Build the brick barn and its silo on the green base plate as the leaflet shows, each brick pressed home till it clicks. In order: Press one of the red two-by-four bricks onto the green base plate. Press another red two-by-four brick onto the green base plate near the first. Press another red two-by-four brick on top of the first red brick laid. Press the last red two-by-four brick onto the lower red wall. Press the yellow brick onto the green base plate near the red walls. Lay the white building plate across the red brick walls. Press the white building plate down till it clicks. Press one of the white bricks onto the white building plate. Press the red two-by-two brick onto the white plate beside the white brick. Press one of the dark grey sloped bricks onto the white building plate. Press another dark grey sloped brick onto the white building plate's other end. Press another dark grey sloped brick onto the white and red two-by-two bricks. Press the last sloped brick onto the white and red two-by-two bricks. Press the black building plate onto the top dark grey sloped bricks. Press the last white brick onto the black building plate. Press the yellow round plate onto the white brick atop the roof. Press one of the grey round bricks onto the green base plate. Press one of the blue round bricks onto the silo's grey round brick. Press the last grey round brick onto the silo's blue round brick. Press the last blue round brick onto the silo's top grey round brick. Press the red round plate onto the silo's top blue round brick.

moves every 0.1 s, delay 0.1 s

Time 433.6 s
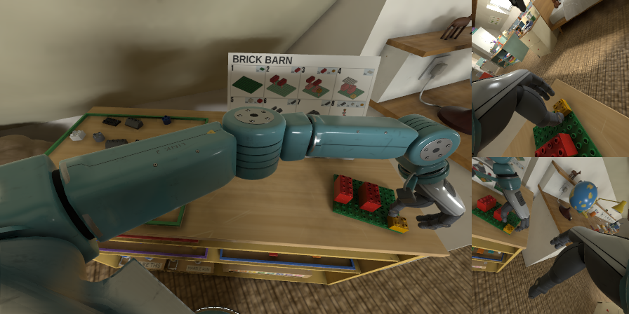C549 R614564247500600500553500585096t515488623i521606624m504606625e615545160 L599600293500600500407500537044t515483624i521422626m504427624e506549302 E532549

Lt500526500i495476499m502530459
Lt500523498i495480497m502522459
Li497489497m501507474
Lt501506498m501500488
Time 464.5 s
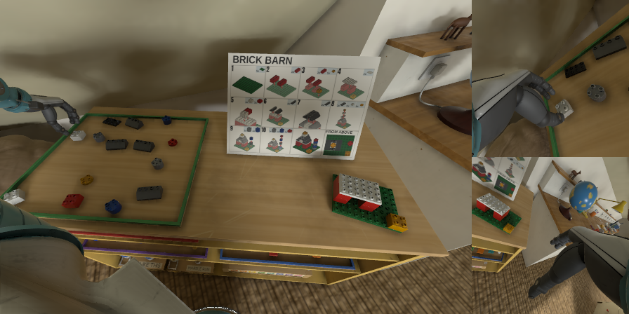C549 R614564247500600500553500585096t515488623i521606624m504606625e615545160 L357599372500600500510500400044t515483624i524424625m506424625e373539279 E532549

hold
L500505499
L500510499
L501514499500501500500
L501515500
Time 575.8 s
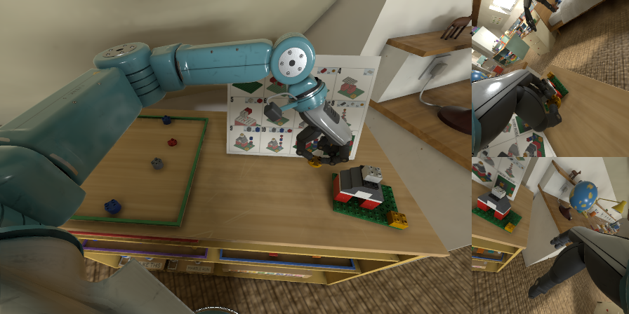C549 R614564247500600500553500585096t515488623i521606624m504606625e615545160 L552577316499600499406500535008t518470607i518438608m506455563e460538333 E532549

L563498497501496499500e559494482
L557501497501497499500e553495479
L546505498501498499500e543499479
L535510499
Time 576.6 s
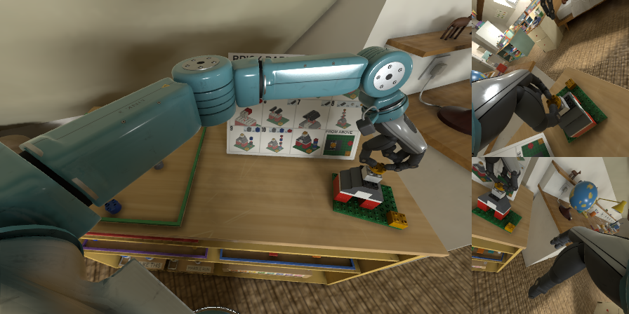C549 R614564247500600500553500585096t515488623i521606624m504606625e615545160 L581582314500600500405500531008t518470607i518438608m506455563e488539321 E532549

L500500500
hold
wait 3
L500502501
L501503502500501500500
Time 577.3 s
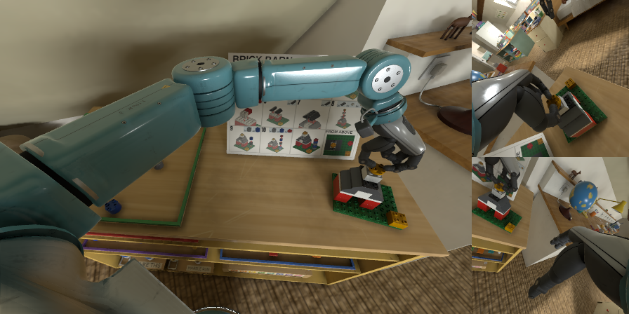C549 R614564247500600500553500585096t515488623i521606624m504606625e615545160 L581582315500600500405500531008t518470607i518438608m506455563e487539321 E532549

L501503502
L501503500
hold
L501501501
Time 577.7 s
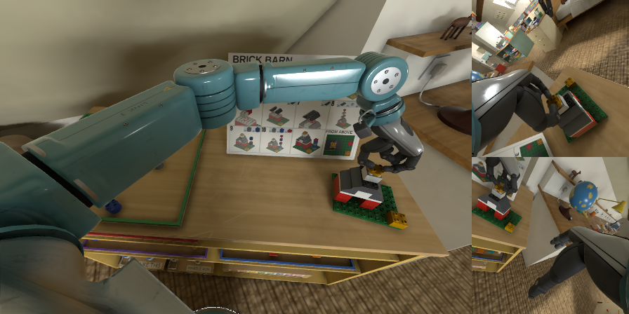C549 R614564247500600500553500585096t515488623i521606624m504606625e615545160 L581583315500600500405500532008t518470607i518438608m506455563e488540321 E532549

L501501500
L500502499500500501500
L499505499
L499508500500500502500
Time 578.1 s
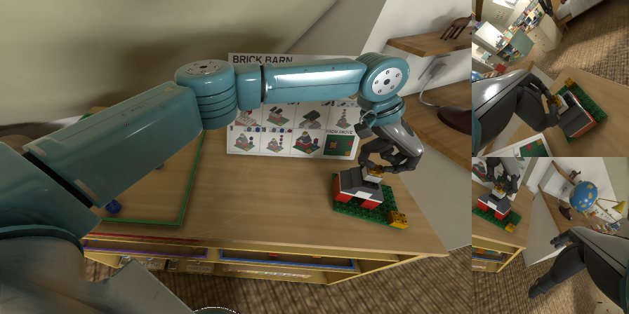C549 R614564247500600500553500585096t515488623i521606624m504606625e615545160 L581584315500600500405500532008t518470607i518438608m506455563e489540321 E532549

L499512500501500503500
L499514500
L499512500
hold
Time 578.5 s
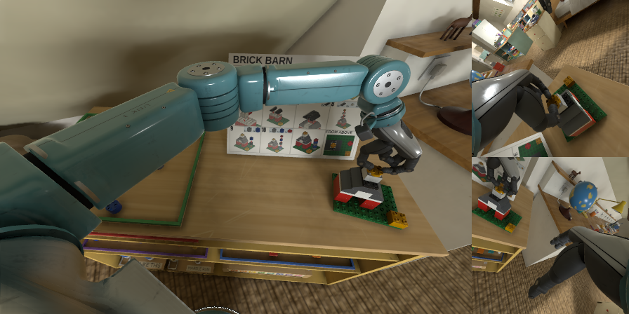C549 R614564247500600500553500585096t515488623i521606624m504606625e615545161 L582585315498600501405498532008t518470606i518438607m506455563e490540320 E532549

hold
L499505500500500500500t500496499i500505499
L499500500499500499500t500499500i500501500
L499499500t500501500i500499500
Lt500502500i500498499
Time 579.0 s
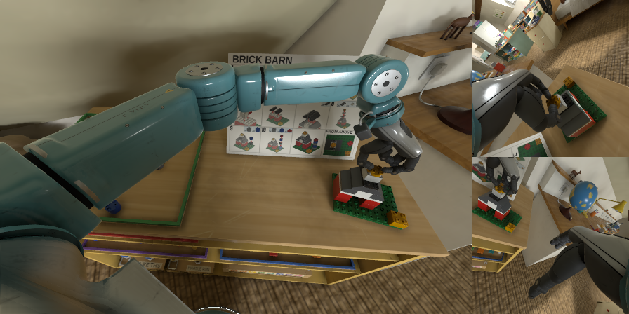C549 R614564247500600500553500585096t515488623i521606624m504606625e615545160 L581584315499600500405499532008t517470607i518438608m506455563e488541321 E532549

Lt500503500i500497500
L500498501t500504500i500497500
L500492501500500499500i500496501m500501505
L500487500i499497500m500502507
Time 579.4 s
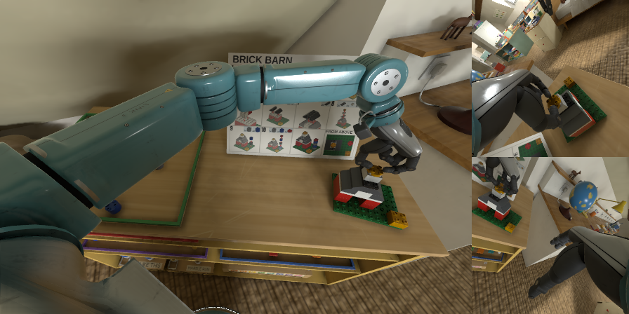C549 R614564247500600500553500585096t515488623i521606624m504606625e615545160 L581583315500600500405500532014t518474607i518434608m506455563e488540321 E532549

L500490500m500502507
Lm500501507
Lm500500505
hold
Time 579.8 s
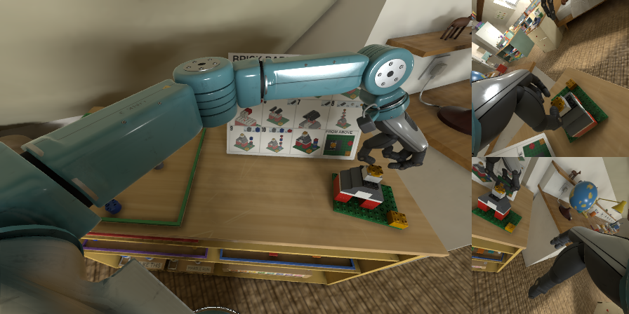C549 R614564247500600500553500585096t515488623i521606624m504606625e615545160 L581580315500600500405500532014t518474607i517432607m506457573e488539321 E532549

hold
Lt500502504i500496506m500500505
Lt500512513i500485515m499498521
Lt500523517i504471517m499478542
Lt500532513i506469510m500445545
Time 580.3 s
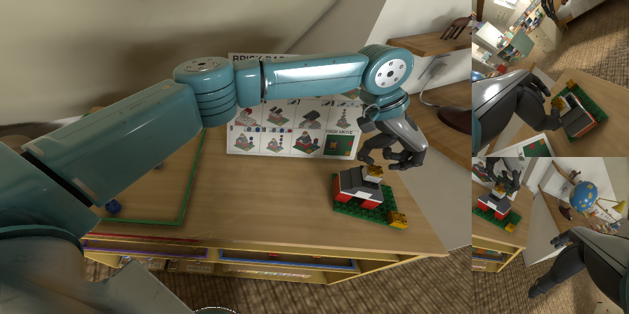C549 R614564247500600500553500585096t515488623i521606624m504606625e615545160 L581580315500600500405500532026t518481615i517422619m506457587e488539321 E532549

Lt499527504i505481502m501446529
Lt498516499i504493499m501458509
Li502497499m501481500
hold
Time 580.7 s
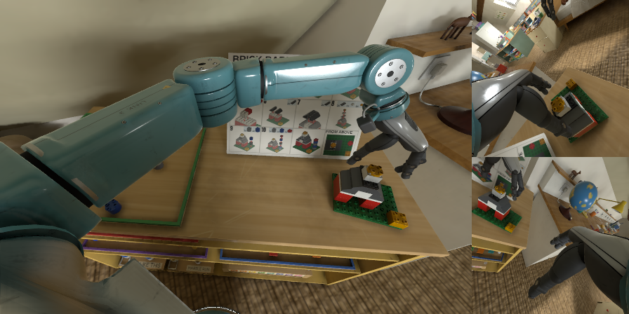C549 R614564247500600500553500585096t515488623i521606624m504606625e615545160 L581580315500600500405500532096t516511623i523399626m506399625e488539321 E532549

Lt499501500
Li500498499
hold
hold
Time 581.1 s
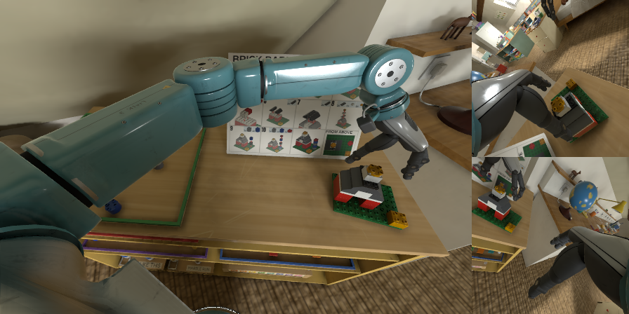C549 R614564247500600500553500585096t515488623i521606624m504606625e615545160 L581580315500600500405500532096t515512623i524396625m506394625e488539321 E532549

hold
L499490500t500499500i500499499m500501500
L496481500t500495501i501500500m500503500
L482481503t500498501m500502500e483487511
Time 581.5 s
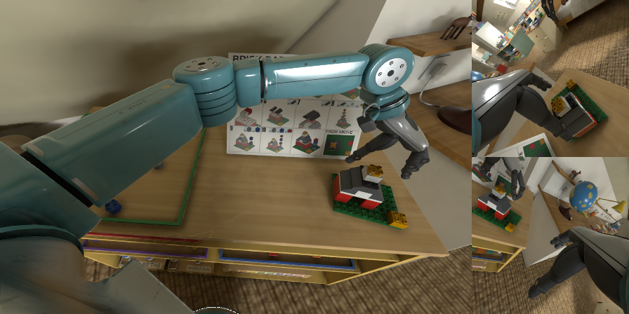C549 R614564247500600500553500585096t515488623i521606624m504606625e615545160 L581578315500600500405500532096t515511623i523399626m506395625e488537321 E532549

L466488506t500494501i501504499m500507500
L449495510500501500500t500490501i500507499m500512500
L438500511t500486500i500508499m500512500
L433505512t500489500i500509499m500512500e435505519
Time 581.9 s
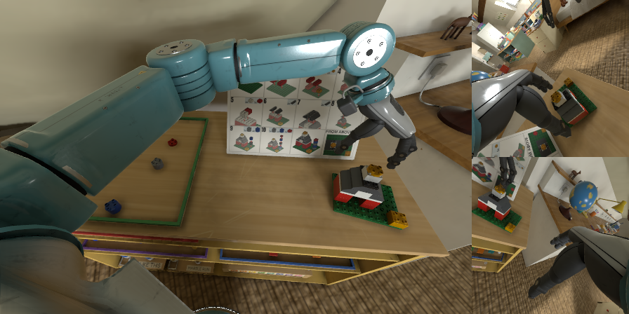C549 R614564247500600500553500585096t515488623i521606624m504606625e615545160 L564573318501600500405501532082t515502625i524406626m506404625e468536331 E532549

L433507512499502501500t500490500i500511500m500512500e434505513
L433508511t500488500i500512500m500512500e435506506
L433509512t500498500i500501500m500501500e435508500
L433509512500501501500t500494500i500502500m500501500e435507494
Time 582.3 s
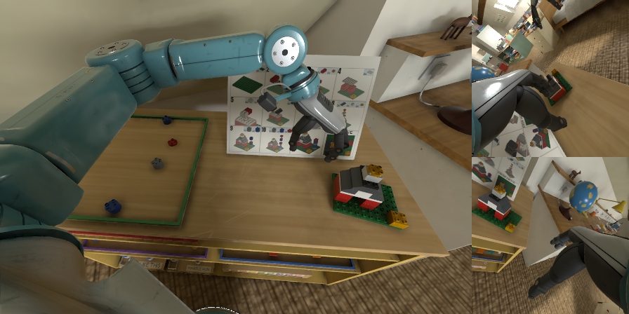C549 R614564247500600500553500585096t515488623i521606624m504606625e615545160 L536576323501600500406501534054t515488625i524419625m506419625e439538334 E532549

L433510512500502501500t500500499i500502500m500502500e436507488
L434511512t500497500i500505500m500505500e437505482
L433511512t500496500i500505500m500505500
L433512512499502501500t500497500i500501500m500501500
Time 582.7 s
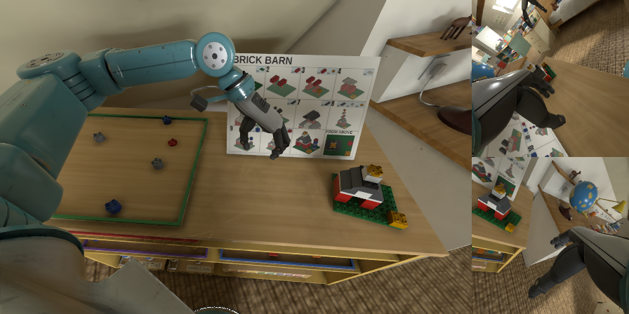C549 R614564247500600500553500585096t515488623i521606624m504606625e615545160 L508580328501600500406500535050t515487624i524421625m506421625e413541326 E532549

L434512512t500492499i500503499m500503499
L434512512t500501500i500501500m500501500
L434513512500501500500t500496500i500503500m500503500
L434514512500502500500t500501500i500500501m500501500
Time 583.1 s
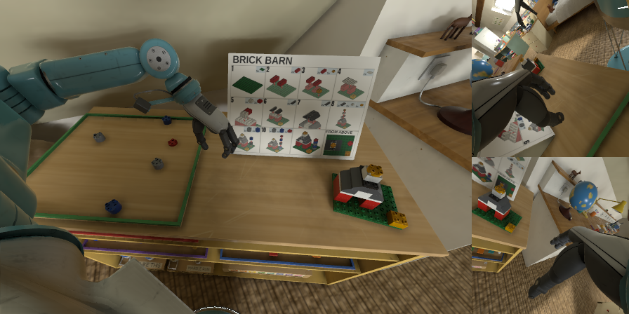C549 R614564247500600500553500585096t515488623i521606624m504606625e615545160 L479585333501600500407501537043t515482624i524424625m506423625e392540312 E532549

L436514512
L439515511500501501500i500499500
L445516510500501501500
L455516508e488498484
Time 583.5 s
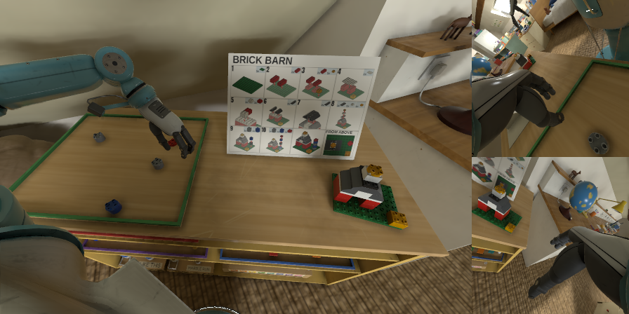C549 R614564247500600500553500585096t515488623i521606624m504606625e615545160 L452591337501600500408501538043t515482624i524424626m506424625e382536299 E532549

L465515506
L477513504
L487512502
L495507501
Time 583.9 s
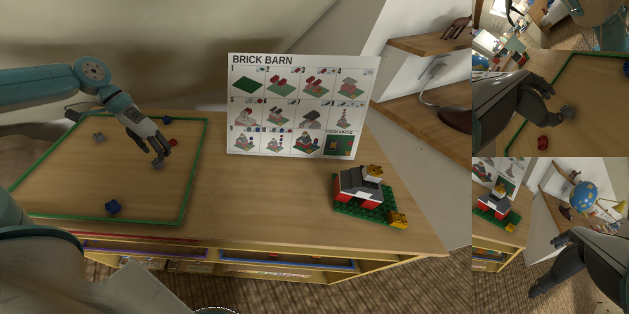C549 R614564247500600500553500585096t515488623i521606624m504606625e615545160 L439597339501600500408501539043t515482624i524424625m506424625e380536295 E532549

hold
hold
L500500500
L500500501
L499500501500501500500 B500498501
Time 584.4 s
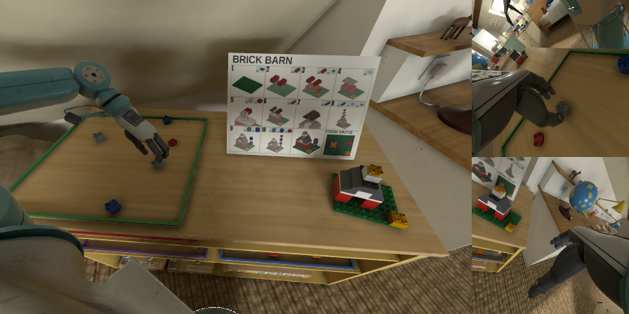C549 R614564247500600500553500585096t515488623i521606624m504606625e615545160 L438599340500600500408500539043t515482624i524424625m506424625e380536295 E532549

L498500502 B501497502
L498500502 B501495503
L497500503 B501494503
L497500503500501500500 B502493503
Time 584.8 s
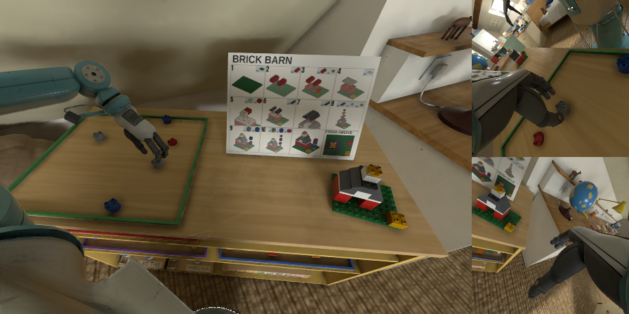C549 R614564247500600500553500585096t515488623i521606624m504606625e615545160 L437599341500600500408501540043t515482624i524424625m506424625e380536296 E532549

L496500504 B502492504
L496500505 B503491505
L495499505500501500500 B503489505
L495500506 B503488505
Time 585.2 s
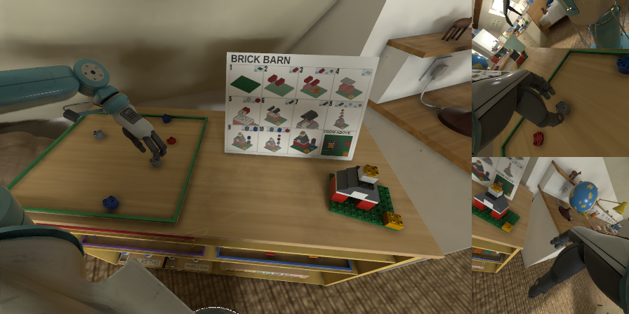C549 R614564247500600500553500585096t515488623i521606624m504606625e615545160 L435598343501600500409501541043t515482624i524424625m506424625e380536297 E532549

L494500506500502501500 B503488506
L493500507 B503487506
L493500507500501500500 B503486507
L493500507500502500500 B503486507
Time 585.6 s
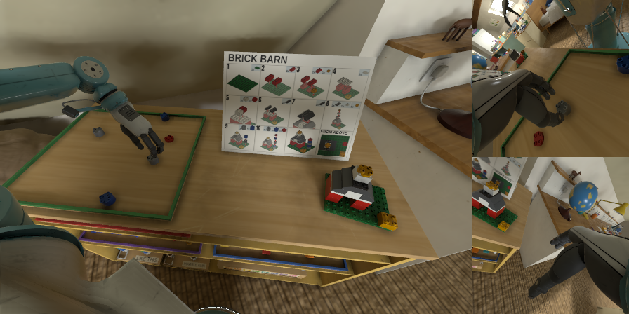C549 R614564247500600500553500585096t515488623i521606624m504606625e615545160 L433598345500600499410500543043t515482624i524424625m506424625e381537298 E532549

L493500508 B504485507
L493501508500502500500 B504485507
L493500508 B504484508
L492500508501501500500 B504484508
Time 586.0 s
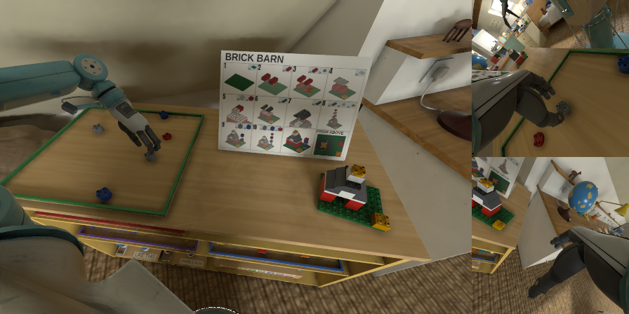C549 R614564247500600500553500585096t515488623i521606624m504606625e615545160 L429599349500600499411501545043t515482624i524424625m506424625e383537300 E532549

L492500508501502500500 B504484508
L493500508 B504485507
L493500508500501500500 B504485507
L492500508500501500500 B504485507
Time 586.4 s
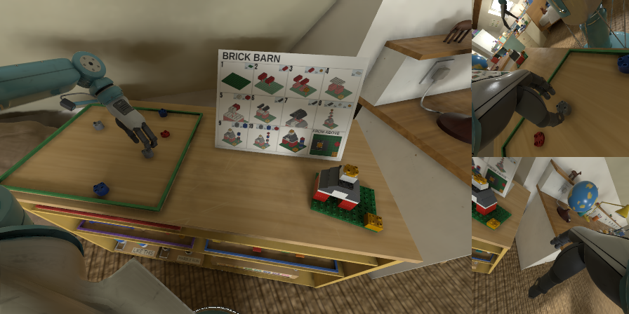C549 R614564247500600500553500585096t515488623i521606624m504606625e615545160 L426599352501600500412500547043t515482624i524424625m506424625e384538302 E532549

L493500508500502501500 B504485507
L494500508 B503485507
L494500508500501500500 B503486507
L494500507500502500500 B503487507
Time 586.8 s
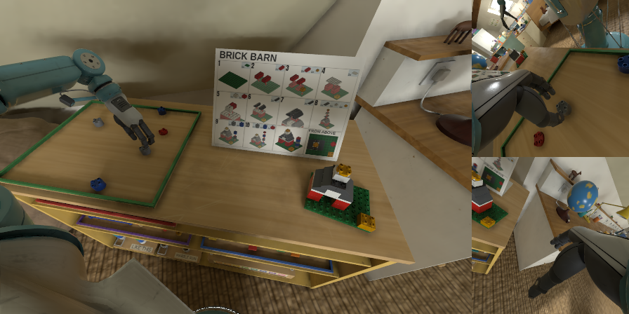C549 R614564247500600500553500585096t515488623i521606624m504606625e615545160 L423598356500600500413500549043t515482624i524424625m506424625e386539305 E532549

L494500507 B503488506
L495500506500501500500 B503488505
L496500505500501500500 B503489505
L496500505 B503491505
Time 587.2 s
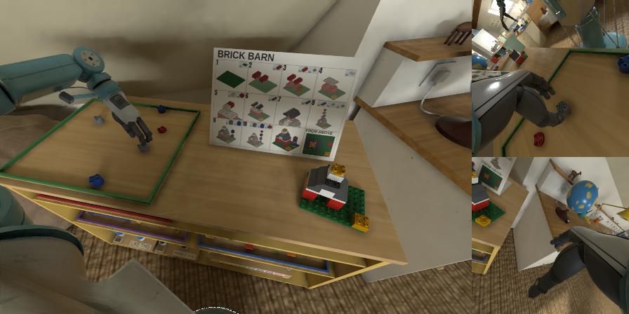C549 R614564247500600500553500585096t515488623i521606624m504606625e615545160 L421598358500600500414500551043t515482624i524424625m506424625e388540307 E532549

L496500505500501500500 B502492504
L496500504 B502493503
L497500503 B501494503
L498500503 B501495503
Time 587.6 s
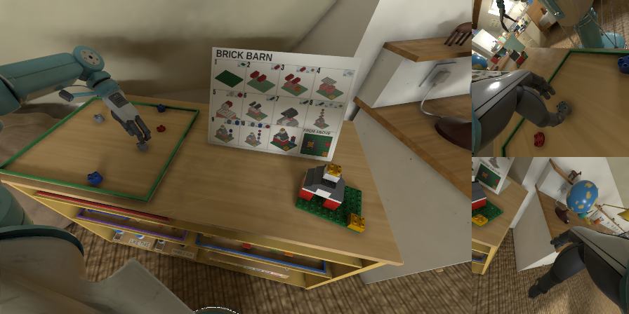C549 R614564247500600500553500585096t515488623i521606624m504606625e615545160 L419598360500600500414500552043t515482624i524424625m506424625e389540308 E532549

L498500502 B501496502
hold
hold
L500501500500501500500
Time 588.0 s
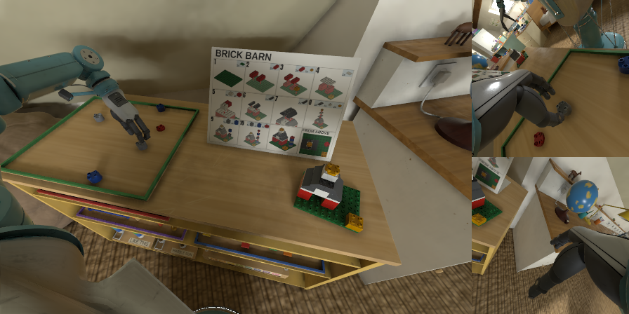C549 R614564247500600500553500585096t515488623i521606624m504606625e615545160 L419598360500600500414500552043t515482624i524424625m506424625e389540309 E532549

hold
L500500500
hold
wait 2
L500505499
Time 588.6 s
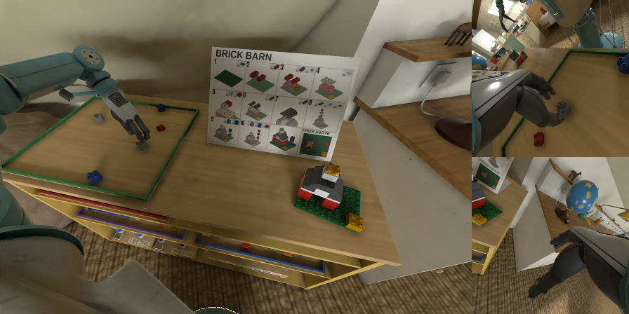C549 R614564247500600500553500585096t515488623i521606624m504606625e615545160 L419599360500600500415500552043t515482624i524424625m506424625e389541309 E532549

L500510499
L500514499
L500516499
L500514499
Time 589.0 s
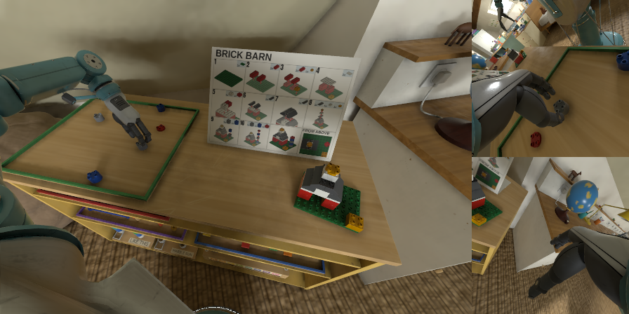C549 R614564247500600500553500585096t515488623i521606624m504606625e615545160 L419603360500600500415500552043t515482624i524424625m506424625e390542309 E532549

L500510500t500498500i500503500m500502500
L500506500t500496500i500505500m500504500
L500504500i500505500
Lt500496500i500505500m500504500
